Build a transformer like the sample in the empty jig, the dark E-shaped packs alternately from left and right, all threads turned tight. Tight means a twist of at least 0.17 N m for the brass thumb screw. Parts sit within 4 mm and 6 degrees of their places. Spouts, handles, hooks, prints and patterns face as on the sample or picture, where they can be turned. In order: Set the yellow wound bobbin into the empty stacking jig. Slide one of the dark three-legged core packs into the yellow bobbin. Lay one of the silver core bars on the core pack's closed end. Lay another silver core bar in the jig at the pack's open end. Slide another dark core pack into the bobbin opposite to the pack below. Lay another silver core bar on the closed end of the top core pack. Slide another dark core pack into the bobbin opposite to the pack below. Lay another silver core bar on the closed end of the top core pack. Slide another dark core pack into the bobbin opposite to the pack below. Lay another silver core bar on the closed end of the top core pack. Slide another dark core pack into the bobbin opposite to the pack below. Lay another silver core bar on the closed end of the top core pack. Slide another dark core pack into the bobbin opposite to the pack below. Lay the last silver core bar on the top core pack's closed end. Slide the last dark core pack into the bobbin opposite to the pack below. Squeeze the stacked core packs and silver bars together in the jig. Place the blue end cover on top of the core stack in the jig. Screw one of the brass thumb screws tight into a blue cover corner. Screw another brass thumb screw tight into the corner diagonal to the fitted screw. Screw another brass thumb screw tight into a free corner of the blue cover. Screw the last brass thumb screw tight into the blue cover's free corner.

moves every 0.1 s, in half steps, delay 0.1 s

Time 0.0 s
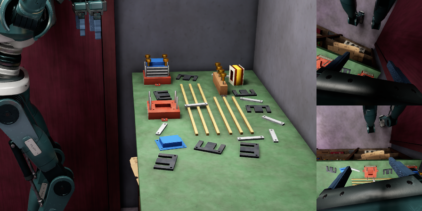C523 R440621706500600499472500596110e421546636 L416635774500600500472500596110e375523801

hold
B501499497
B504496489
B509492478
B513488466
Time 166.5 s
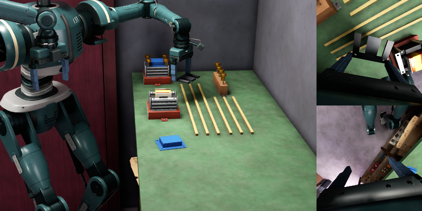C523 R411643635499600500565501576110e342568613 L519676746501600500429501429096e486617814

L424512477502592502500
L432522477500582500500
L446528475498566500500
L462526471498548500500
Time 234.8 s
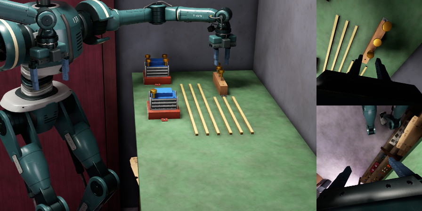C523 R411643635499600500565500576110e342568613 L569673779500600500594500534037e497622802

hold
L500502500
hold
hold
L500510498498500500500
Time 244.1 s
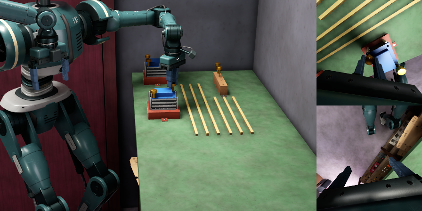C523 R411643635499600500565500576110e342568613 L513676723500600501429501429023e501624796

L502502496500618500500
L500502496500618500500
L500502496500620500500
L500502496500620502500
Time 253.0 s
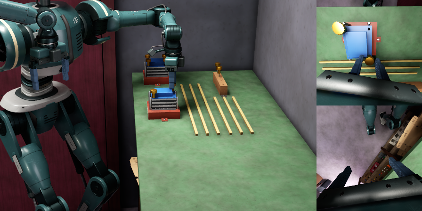C523 R411643635499600500565500576110e342568613 L514677722501600501495499600034e501623796

L500500500500380500500
L500500500500380498500
L500500500500382498500e500496502
L500500500498382498500
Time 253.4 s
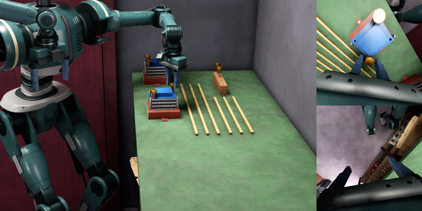C523 R411643635499600500565500576110e342568613 L514677722501600502428499569034e501624795

L500500500498380498500
L500500500500380500500
L500500500500382500500
L500500500500382498500
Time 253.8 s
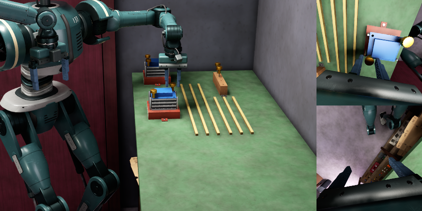C523 R411643635499600500565500576110e342568613 L514677722500600502401500490034e501624795

L500500500500380498500e500494504
L500500500500380498500
L500500500500380498500
L500500500500380498500
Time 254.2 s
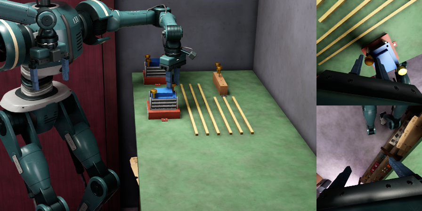C523 R411643635499600500565500576110e342568613 L514677722501600502443502418034e501623795

L500500500498382498500
L500500500498382498500
L500500500500380498500
L500500500500380500500
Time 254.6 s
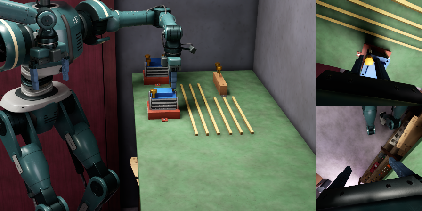C523 R411643635499600500565500576110e342568613 L514677722501600501526501403034e501624796

L500500500500380500500e500498502
L500500500500384498500
L500500500500396498500
L500500500500414500477
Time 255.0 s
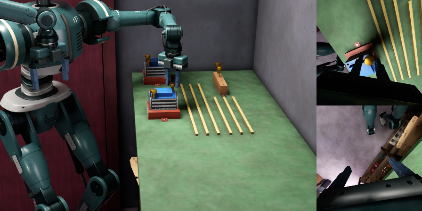C523 R411643635499600500565500576110e342568613 L514677722501600502589500455034e501624795

L500500500500448500500
hold
hold
hold
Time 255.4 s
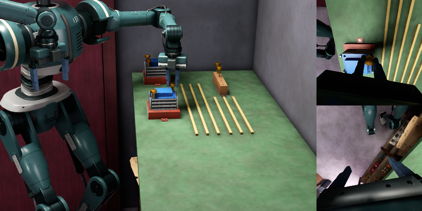C523 R411643635499600500565500576110e342568613 L513677722501600502599500485023e501624795

hold
L502500500498534500500
L502500500500570500500
L502500500500596500500
L500500500500610502500e500496502
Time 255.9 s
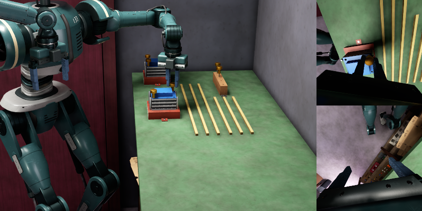C523 R411643635499600500565500576110e342568613 L513677722501600502592500462023e501624796

L500500500500618502500
L500500500502620502500
L500500500502618502500
L500500500502618502500
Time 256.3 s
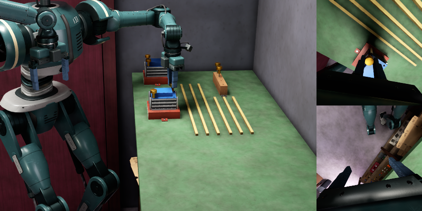C523 R411643635499600500565501576110e342568613 L513677722501600501534500406023e501624796

L502500500502620502500e502494498
L502500500504620502500
L502500500504618502500
L502500500502618500500
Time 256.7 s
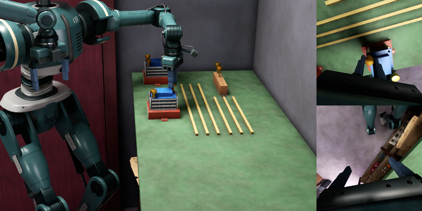C523 R411643635499600500565500576110e342568613 L513677722501600500451501413023e501623796

L502500500502618500500
L502500500502620500500
L502500498500620500500
L502500500500620500500
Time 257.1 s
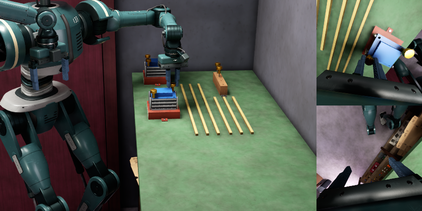C523 R411643635499600500565500576110e342568613 L513677722500600501402501480023e501624796

L500500500500620500500e500494500
L500500500502620502500
L500500500502618502500
L502500500502620502500
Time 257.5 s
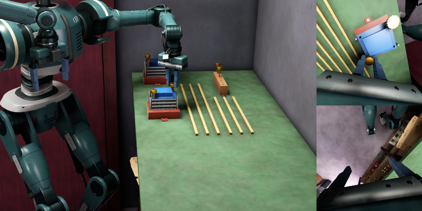C523 R411643635499600500565500576110e342568613 L513677722501600501422500562023e501623796

L502500500502620502500
L500500500502620502500
L500500500504618502500
L500500500504620502500
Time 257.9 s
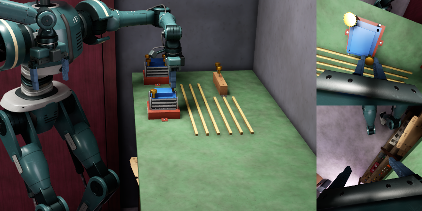C523 R411643635499600500565500576110e342568613 L513677722501600500496500600023e501623796

L502500500504620502500e504496496
L502500500504618500500
L502500500502604500500
L502500500502586500511
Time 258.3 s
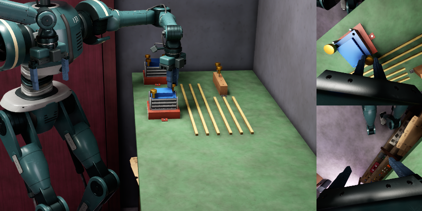C523 R411643635499600500565500576110e342568613 L513677722500600501574499568023e501623796

L502500500502548500500
L500500500502510500500
L498500500500468498500
L498500500500436498500
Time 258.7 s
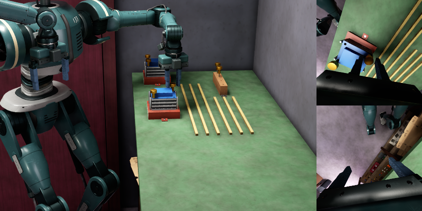C523 R411643635499600500565500576110e342568613 L514677722501600501593499538034e501623796

L500500500500408500500
L500500500500392500500
L500500500500382498500e502494498
L500500500500380498500
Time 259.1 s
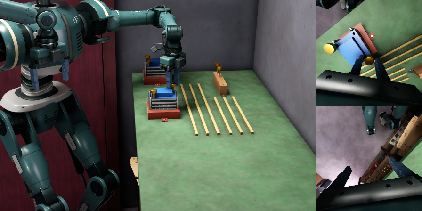C523 R411643635499600500565500576110e342568613 L514677722501600502557498582034e501624795

L500498500498382498500
L500500500498382498500
L500500500498382498500
L500500500500380500500
